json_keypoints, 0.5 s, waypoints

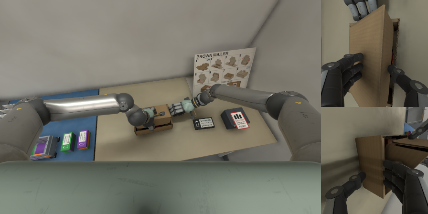R 499 -79 66, -16 79 -59, -12 58 80, 35, tips 0 -27 145, 23 26 146, 0 26 146, -23 26 146. L 437 47 125, 38 -20 -90, -92 -16 -36, 50, tips 0 37 145, 23 -31 147, 0 -31 146, -23 -34 146. Base. Head 0 60. Camera 119 0 813, 50 0 -87, 0 -100 0
{"right": {"points": [518.1, -174.1, 137.4, 502.7, -95.3, 44.0, 496.2, -63.4, 88.3], "thumb": [0.0, -27.1, 144.9], "index": [23.0, 25.6, 146.4], "middle": [0.0, 25.6, 146.3], "ring": [-23.0, 25.6, 146.4]}, "left": {"points": [391.2, 71.2, 233.5, 404.9, 41.8, 112.7, 469.6, 52.9, 137.8], "thumb": [0.0, 36.7, 145.0], "index": [23.0, -31.2, 146.5], "middle": [0.0, -31.3, 146.2], "ring": [-23.0, -33.9, 146.1]}, "base": [0.0, 0.0, 0.000], "head": [0.001, 1.046]}

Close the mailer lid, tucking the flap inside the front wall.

{"right": {"points": [516.4, -174.5, 131.6, 499.8, -93.0, 42.8, 495.3, -69.2, 74.6], "thumb": [0.0, -27.8, 145.0], "index": [23.0, 18.6, 145.3], "middle": [0.0, 19.5, 145.5], "ring": [-23.0, 20.2, 145.4]}, "left": {"points": [374.4, 70.6, 219.4, 406.9, 44.1, 103.8, 454.4, 53.0, 127.7], "thumb": [0.0, 31.4, 144.1], "index": [23.0, -30.2, 146.5], "middle": [0.0, -30.7, 147.0], "ring": [-23.0, -32.6, 146.6]}, "base": [0.2, -0.1, 0.000]}
